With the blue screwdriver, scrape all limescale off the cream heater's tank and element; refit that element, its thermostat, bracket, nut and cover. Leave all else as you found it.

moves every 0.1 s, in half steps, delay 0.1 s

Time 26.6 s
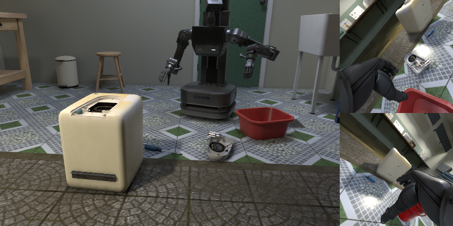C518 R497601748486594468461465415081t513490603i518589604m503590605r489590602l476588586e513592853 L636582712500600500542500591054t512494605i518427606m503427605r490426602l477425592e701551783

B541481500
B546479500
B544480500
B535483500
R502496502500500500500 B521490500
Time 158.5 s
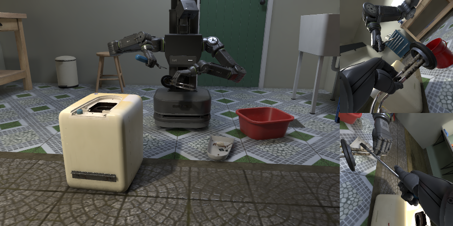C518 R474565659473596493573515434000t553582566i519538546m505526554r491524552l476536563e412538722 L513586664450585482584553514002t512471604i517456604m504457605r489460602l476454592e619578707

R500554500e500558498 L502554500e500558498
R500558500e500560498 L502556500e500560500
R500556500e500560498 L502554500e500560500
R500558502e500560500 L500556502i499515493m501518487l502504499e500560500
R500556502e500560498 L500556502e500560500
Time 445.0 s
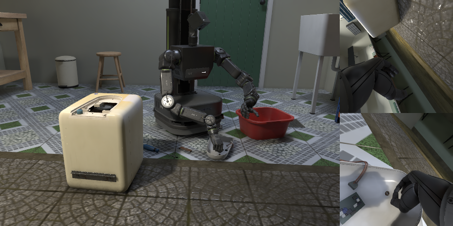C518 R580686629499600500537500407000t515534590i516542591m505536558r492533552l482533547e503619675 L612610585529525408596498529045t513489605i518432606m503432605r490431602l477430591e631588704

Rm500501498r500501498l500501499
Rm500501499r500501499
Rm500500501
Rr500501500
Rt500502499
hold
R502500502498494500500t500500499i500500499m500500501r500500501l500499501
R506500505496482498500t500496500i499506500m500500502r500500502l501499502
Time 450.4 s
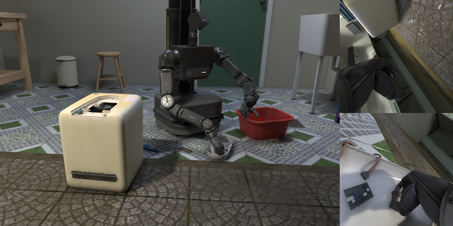C518 R582691630504600495555494417001t514528589i516546591m506537556r492534550l482533545e502619675 L612610585529525408596498529045t513489605i518432606m503432605r490431602l477430591e631588704

Rm500501499r499501499l500501499
hold
R498500502
R498496502
R498490500t501504499r500501499
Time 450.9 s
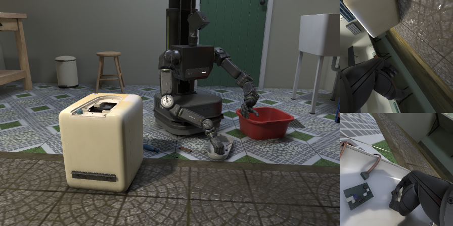C518 R582691630504600495555494417000t514529589i516545591m506538554r491534549l482535544e502619675 L612610585529525408596498529045t513489605i518432606m503432605r490431602l477430591e631588704

R500482500i500498499
R500480500t500502500i500498499
Rt500499502i500501502m500499505r500499504l500499504
Rt500503502i500499502m500499508r500499507l500498506
hold
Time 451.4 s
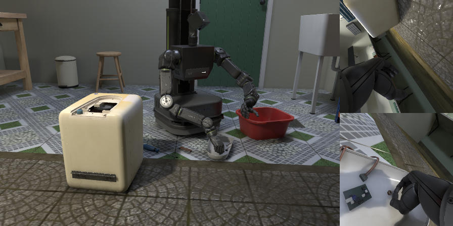C518 R582689630503600495555494417000t515531589i516543591m506537557r492534550l482534546e501619674 L612610585529525408596498529045t513489605i518432606m503432605r490431602l477430591e631588704

Rt500505501i500499500
Rt499500500i500499499
Rt500502498i501496497m500500499r500500499l501500499
Rt500502498m500500498r500500498l501500498
Rm500500497
Rm500500497r500500498l500500498
Rr500500498
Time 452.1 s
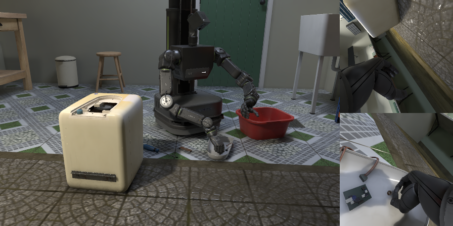C518 R582689630504600495555494417000t514533590i517542591m506537560r492534553l482533548e501619674 L612610585529525408596498529045t513489605i518432606m503432605r490431602l477430591e631588704

Rm500500498l500501499
Rl500501499
R500498500i500498499
R500492500t500500499i500501499m500500501
R500484500t500494500i499508500m500500503r500500502l500500501
R500484500t500490501i498513500m500500505r500499503
hold
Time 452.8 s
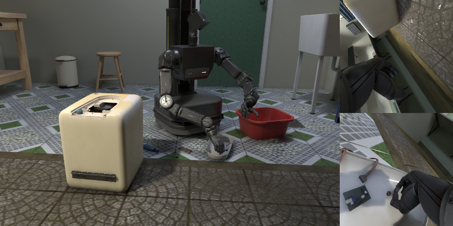C518 R582688630504600495555494417000t514531590i516546591m506536559r492534552l482534547e500619674 L612610585529525408596498529045t513489605i518432606m503432605r490431602l477430591e631588704

Rt500494500r500500502l500500501
Rl500500501
Rl500500501
Rr500500501l500500501
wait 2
Rl501499501e499496492
Re499486478
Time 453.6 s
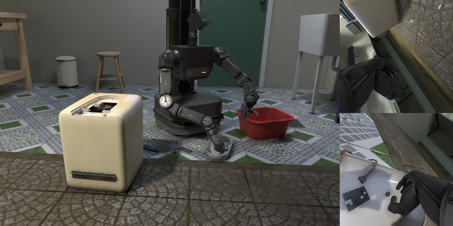C518 R582687630504600495555494417011t514523590i515555591m506537563r492534556l482534549e500619674 L612610585529525408596498529045t513489605i518432606m503432605r490431602l477430591e631588704

Re498476462
Re499470454
R500500500500506500500e505474460
R500500502500520500500e514488483
R502500504500534500500
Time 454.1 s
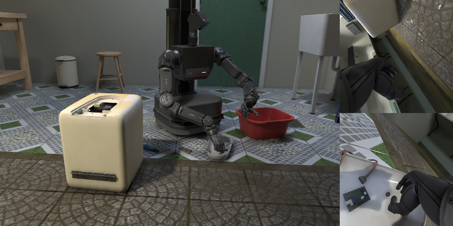C518 R582687630504600495555494416011t514523590i515555591m506537563r492534556l482533550e500615668 L612610585529525408596498529045t513489605i518432606m503432605r490431602l477430591e631588704

R505500507500542500500
R505502507500546500500
R507502507500548500500
R505502509502548502500e546512523
R505502509500548502500e548506518
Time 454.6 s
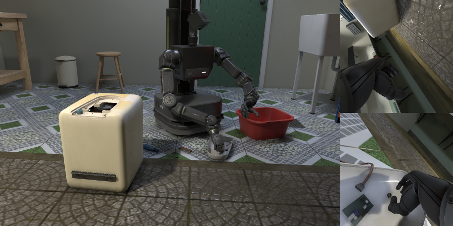C518 R583687631502600495532494405011t514523590i515555591m506537563r492534556l482533550e505617671 L612610585529525408596498529045t513489605i518432606m503432605r490431602l477430591e631588704

R505504507500542502500
R506510505500530500500
R504518502500518500500
R500522500
R500520500
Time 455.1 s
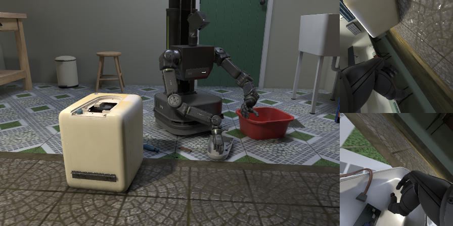C518 R584689632501600495507495400011t514523590i515555591m506537563r492534556l482533550e513618674 L612610585529525408596498529045t513489605i518432606m503432605r490431602l477430591e631588704

hold
hold
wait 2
Rt501501501i500498500
Rt501504501i501495500
hold
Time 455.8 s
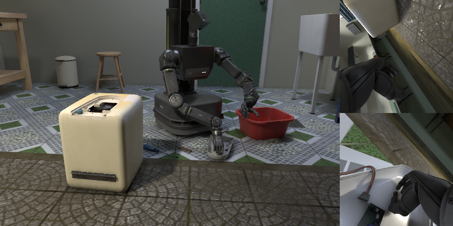C518 R584691632500600495505495400010t514523590i514555591m506537563r492534556l482533550e515618675 L612610585529525408596498529045t513489605i518432606m503432605r490431602l477430591e631588704

Ri501495500
Ri500495500
Rt500502500
Ri500496500
Rt500498500i500499500
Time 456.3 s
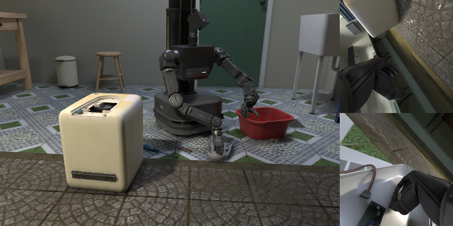C518 R584691632501600495505495400003t514527590i515548591m506537563r492534556l482533550e515618675 L612610585529525408596498529045t513489605i518432606m503432605r490431602l477430591e631588704

Rt500501499i500498499m500500499r500500499l500500499
Rt501502499i501497498m500500497r500500497l500500498
Rt501504499
Ri501497499m500500497l501500498
Rm500500497r500500498l501500498
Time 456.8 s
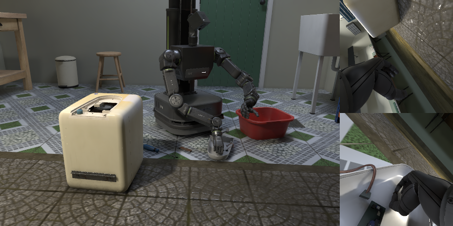C518 R584691632500600495505495400002t515527589i516547591m506537560r492533554l482533548e515618675 L612610585529525408596498529045t513489605i518432606m503432605r490431602l477430591e631588704

Rt500503500r500500498
Ri500496499m500500497r500500498l500500498
hold
Rm500500498r500500498
hold
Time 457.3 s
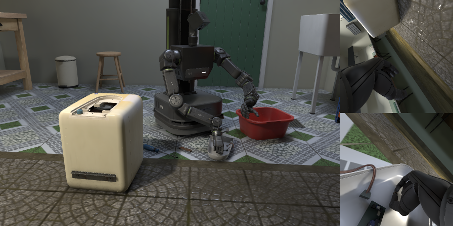C518 R584691632501600495505495400002t515528590i516546591m506537556r492533551l482533546e515618675 L612610585529525408596498529045t513489605i518432606m503432605r490431602l477430591e631588704

hold
Rm500501499r500501499l500501499
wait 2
R498494502
R498486502r500501499l500501499
R498480500
R500476500t501505498i501496498
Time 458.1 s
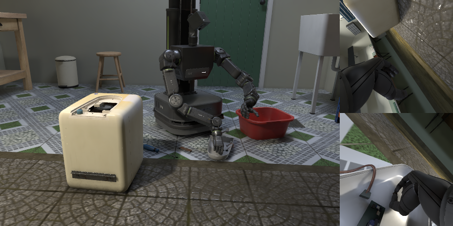C518 R584690632500600495505495400002t515527590i516546592m506538554r492535549l482534544e514618675 L612610585529525408596498529045t513489605i518432606m503432605r490431602l477430591e631588704

R500482500
R500488500
hold
hold
hold
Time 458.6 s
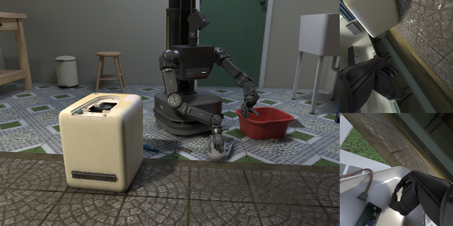C518 R584688632500600495505495400002t515528590i516546592m506538554r492535548l482535543e513618674 L612610585529525408596498529045t513489605i518432606m503432605r490431602l477430591e631588704

R500480500
R500462500
R500448500
R500442500
R500440500e484492482
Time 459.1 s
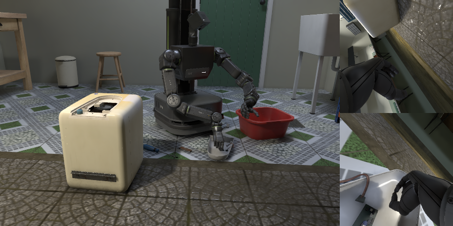C518 R584683632500600495506495400002t515528590i516546592m506538554r492535548l482535543e511618673 L612610585529525408596498529045t513489605i518432606m503432605r490431602l477430591e631588704

R500438500e486490480
R502438502e489494489
R502442500e495516526
R500458500e500522536
R498476500e502520532
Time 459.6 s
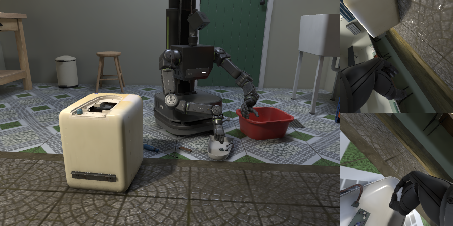C518 R584671632501600495506495400002t515528590i516546592m506538554r492535548l482535543e508617671 L612610585529525408596498529045t513489605i518432606m503432605r490431602l477430591e631588704

hold
hold
hold
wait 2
Lt500502500i500497500m500499500r500501500
Lt500509501i501490501m500493501r500513496l501506501
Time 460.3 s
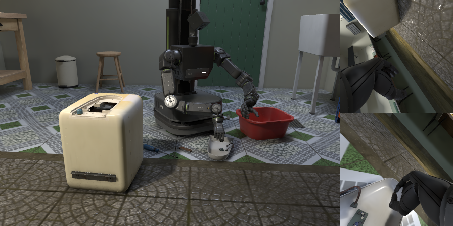C518 R584669632500600495505495400002t515528590i516546592m506538554r492535548l482535543e508619675 L612610585529525408596498529045t513489605i518432606m503432605r490431602l477430591e631588704

Lt500516500i501484500m501486501r501527483l503521495
Lt500518498i502485499m502482500r502533463l506537477
Lt500513498i501488498m502485499r502522460l505531462
Lr501508471l503516466
hold
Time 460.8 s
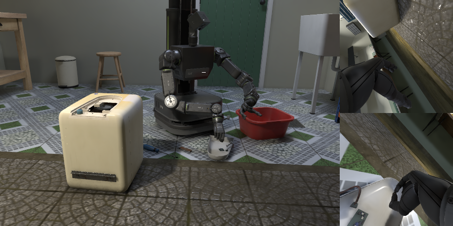C518 R584669632500600495505495400002t515528590i516546592m506538554r492535548l482535543e508619675 L612610585529525408596498529081t513508604i520412605m505413606r491467563l482468563e631588704

Lr500500496l500499493
R500496500500498500500 L500498504t500493501i500502501m500503500l500499497
R496480500500490500500 L500506514505494507500t500487501i500508501m500508500r500500499
R494460497500480500500 L499514528511488511500t500485501i500512501m500512500l500500499e537482514
R490444497500472500500 L497524540514484518500t500488500i500512500m500512500e533502526
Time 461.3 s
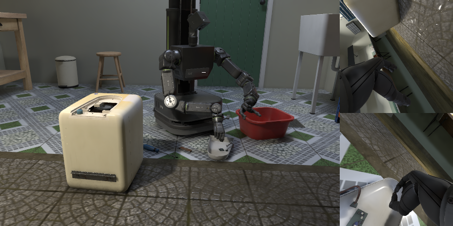C518 R583668632500600495508495400002t515528590i516546592m506538554r492535548l482535543e508619675 L613611585529527408595499530073t513501605i520416606m505416605r492466556l482467551e631588704

R486428496502464502500 L492528551517480524500t500488500i500511500m500512500e511548544
R484418496502458502500 L493534560519474528500t500493500i500511500m500512500e487586557
R484408496502454502500 L501536564523470531500t500490500i500502500m500502500e473598561
R484404496502452500500 L507538565523466531500t501478496i500508500m500508499r500500498l500500498e465592560
R482402496502450500500 L509540565523466531500t500499500i500503500m500503500r500500499l500500499
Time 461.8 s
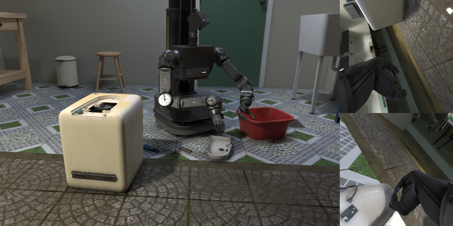C518 R581653631501600496532496406002t515528590i516546592m506538554r492535548l482535543e499616669 L611618596536544417589509544043t513486605i520430606m505430605r492466556l482467550e634596712

R482404496504450500500 L509540565523466531500t500492498i500508499m500508499
R483404494504450502500 L506540567525466531500t499511501i500501499m500501500r500500501l500500501
R483402494502450502500e455434438 L504540567525468531500i500499500
R483402494502450502500e454414428 L502540567525468531500e473544545
R483402494502450500500e450398424 L502542567525468531500e475540543
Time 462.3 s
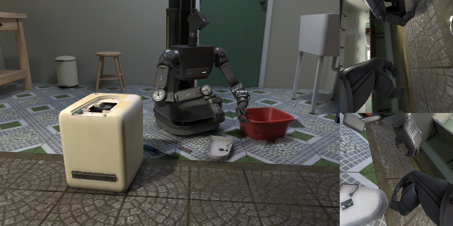C518 R578635630501600497562497421002t515528590i516546592m506538554r492535548l482535543e490607660 L613626609541564435575518564037t512485604i520435605m505435605r492466555l482467550e627610723

R482402496504450502500e454390428 L501542564525468531500
R482404496504450502500e457388437 L503542565525470531500e485528541
R482402496504450502500e463400451 L503540565523470531500e495520540
R483408494504454500500e470418466 L502542567523470531500e497520540
R487430494504466500500 L502542567525468531500
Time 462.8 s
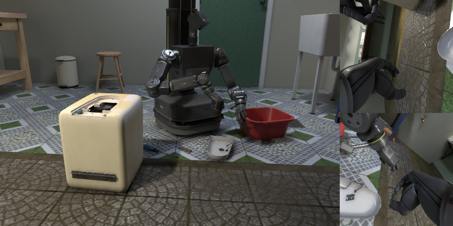C518 R574617629500600499584499446002t515528590i516546592m506538554r492535548l482535543e481588647 L613635622537581454556521581040t512487604i520434605m505435605r492466555l482467550e623616731

R492458497 L503542565525468531500
L503542565525470531500
L503542565525470531500
L505542565525470531500
L505542565525470531500
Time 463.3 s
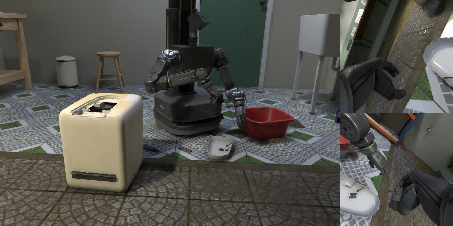C518 R573610629500600500590500456002t515528590i516546592m506538554r492535548l482535543e479581644 L613644636525593475534516593040t512487604i520434605m505435605r492466555l482467550e621620739

L504544567525470531500
L504544567525470531500
L504544567525470531500e502508538
L505542563525470531500e512504536
L505530547518478522500e513500526
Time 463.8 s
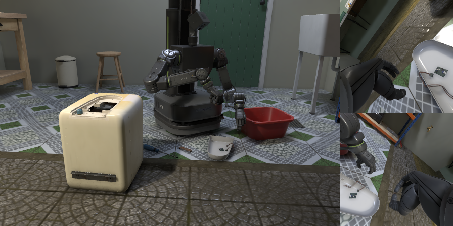C518 R573610629500600500590500456002t515528590i516546592m506538554r492535548l482535543e479581644 L613653649508599493512506599040t512487604i520434605m505435605r492466555l482467550e618624747

hold
hold
hold
hold
Rt502506498i500496499r499501500
hold
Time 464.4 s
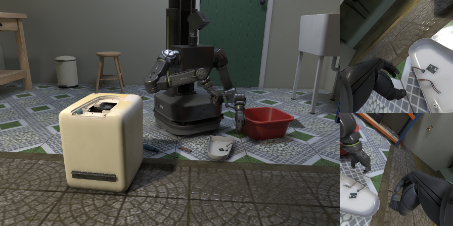C518 R573610629500600500590500456002t515528590i516546592m506538554r492535548l482535543e479581644 L614656654500600500504500600040t512487604i520434605m505435605r492466555l482467550e619624750

hold
L500500500
L500500498
hold
hold
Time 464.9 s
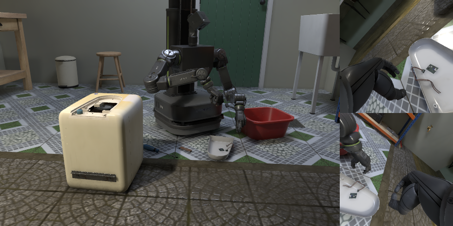C518 R573610629500600500590500456001t516529590i515547593m506538554r491536548l482535543e479581644 L614656654500600500504500600040t512487604i520434605m505435605r492466555l482467550e619624750

Rt499504498i501494496
hold
hold
B499500497
B497499488
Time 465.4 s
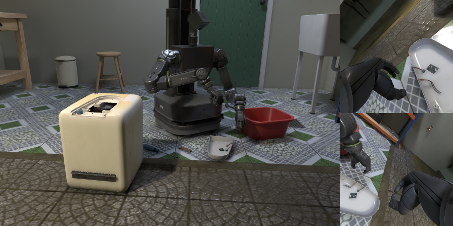C518 R573610629500600500590500456001t516528591i515546592m506538554r491536548l482535543e479581644 L614656653500600500504500600040t512487604i520434605m505435605r492466555l482467550e619624750

B495498475
B492497461
B489496450
B486495440
B484495432
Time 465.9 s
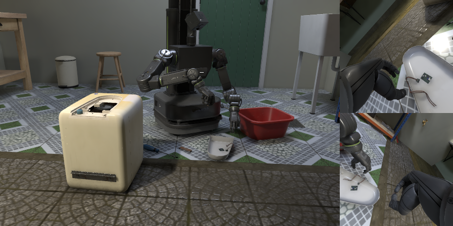C518 R558610628500600500585500447001t515528591i515546592m506538554r491536548l482535543e465581653 L600656648500600500515500599040t512487604i520434605m505435605r492466555l482467550e616624744

B483495426
B483495423
B483495422
B483495424
B484495428
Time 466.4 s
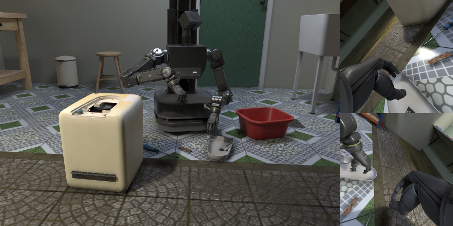C518 R518610634500600500568500426001t515528591i515546592m506538554r491536548l482535543e436581683 L565656643500600500541500591040t512487604i520434605m505435605r492466555l482467550e605624730

B485495435
B487496444
B490497454
B493498466
B496498480
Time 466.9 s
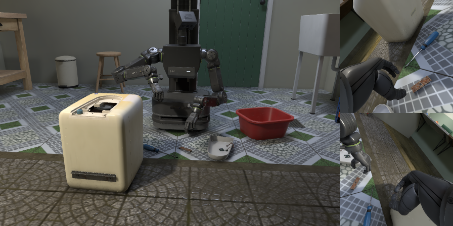C518 R487610648500600500550500413001t515528591i515546592m506538554r491536548l482535543e418581714 L534656645500600500560500580040t512487604i520434605m505435605r492466555l482467550e593624722

hold
hold
hold
hold
L500522500
